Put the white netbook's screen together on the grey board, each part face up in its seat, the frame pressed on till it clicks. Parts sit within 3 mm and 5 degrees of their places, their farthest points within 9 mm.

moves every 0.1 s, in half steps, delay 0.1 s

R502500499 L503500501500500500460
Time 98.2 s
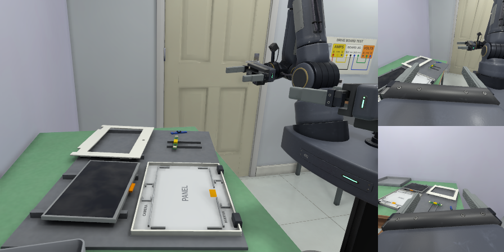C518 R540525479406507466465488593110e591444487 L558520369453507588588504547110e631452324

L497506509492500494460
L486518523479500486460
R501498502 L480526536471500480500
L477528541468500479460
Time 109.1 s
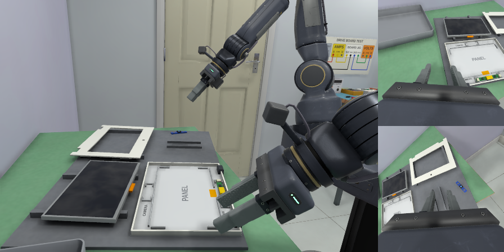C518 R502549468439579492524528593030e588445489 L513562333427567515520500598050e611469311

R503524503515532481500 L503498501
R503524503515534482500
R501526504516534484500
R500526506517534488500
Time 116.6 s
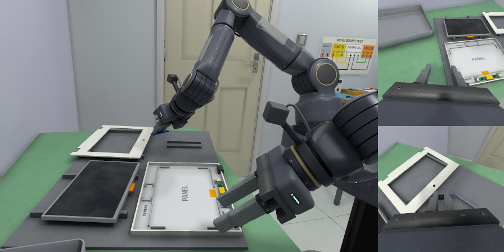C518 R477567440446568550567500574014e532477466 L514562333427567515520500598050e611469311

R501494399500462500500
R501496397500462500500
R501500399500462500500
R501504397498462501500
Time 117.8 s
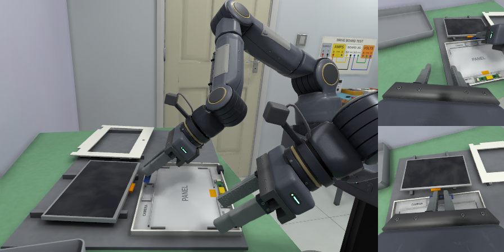C518 R477572379426568499497499600014e528487443 L514562333427567515520500598050e612469311

R502526493
hold
hold
hold
hold
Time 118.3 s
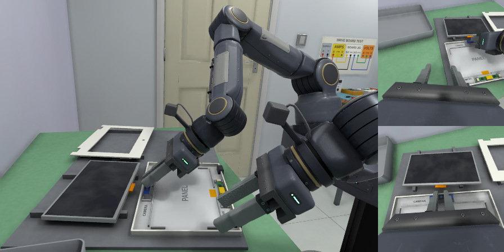C518 R477576378426568497495500600014e527489443 L514562333427567515520500598050e612469311

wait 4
R503506501
R503514501
R503518501501500502500
R501514502501500502511
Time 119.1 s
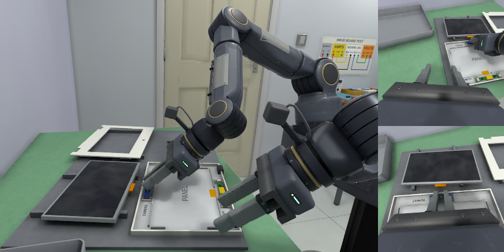C518 R477578378426567497495500600014e527491442 L514562333427567515520500598050e612469311

R503508501
hold
hold
R501498502
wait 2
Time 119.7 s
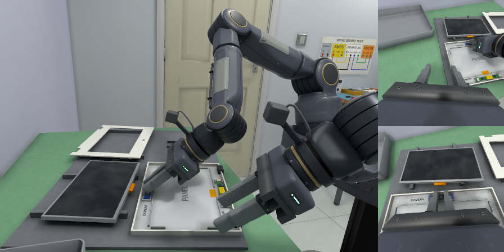C518 R477579378426567497495499600014e527491441 L514562333427567515520500598050e612469311

hold
hold
hold
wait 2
R497472505 L462504512503496501500
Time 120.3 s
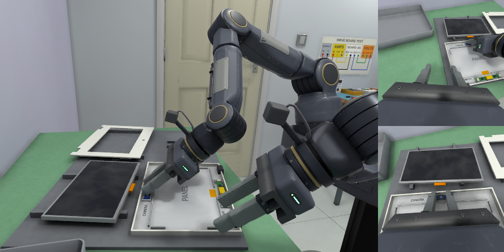C518 R477579378426567497495499600025e527491441 L514562333427567515520500598050e612469311

R492448513498500501525 L424508524506492500500
R470452537492502501500 L405510532508492498500
R451472562488504502500 L407508530508492498500
R433482580485506505500 L405508530508492499500
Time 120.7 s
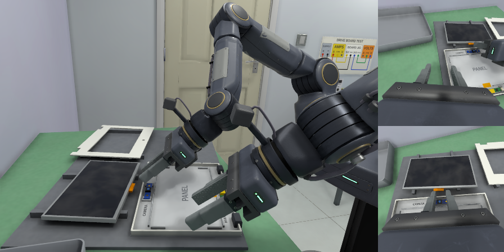C518 R473571383426567495496503600026e528486450 L498564337427567514515496599050e596472319

R431488585485506505500 L409508529508490499500
R426490591482506504500 L406508528508490499500
R432490583484504503500 L406508528506492500500
R458492553490502503500 L406508528506492500500
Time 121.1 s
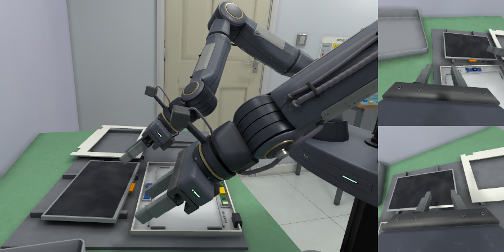C518 R458569401424564491500514599050e528485465 L478566343427567514509489599050e580479330

R487494519 L408508527508490498500e435550565
L407508525508490498500e437560566
L413510524508490499500e442568562
L447504517
